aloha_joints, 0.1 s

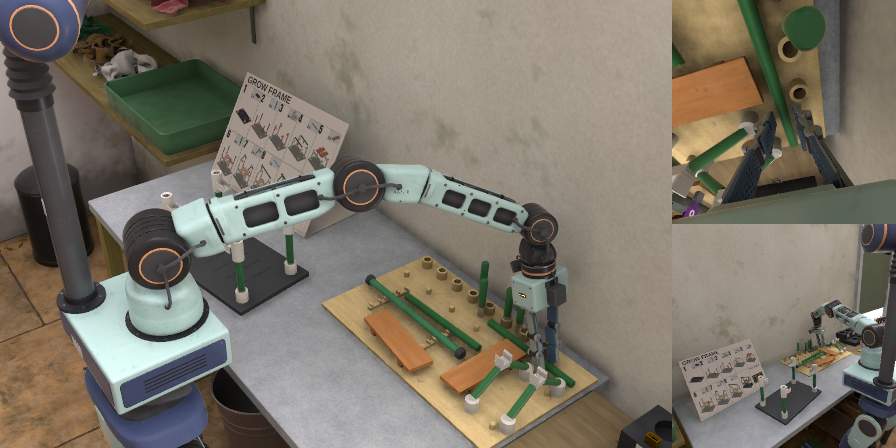R joints 17 74 -21 42 7 60 -116, 651 -361 889, -1 -26 -97, 100 0 -1, 28. Torso joints 425. Base. Camera -367 -1116 2012, 47 68 -56, 82 -57 -1
[0.304, 1.291, -0.372, 0.734, 0.128, 1.041, -2.028, 0.20, 0.425, 0.000, 0.000, 0.000]

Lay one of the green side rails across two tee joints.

[0.305, 1.302, -0.370, 0.732, 0.127, 1.030, -2.025, 0.20, 0.425, 0.000, 0.000, 0.000]
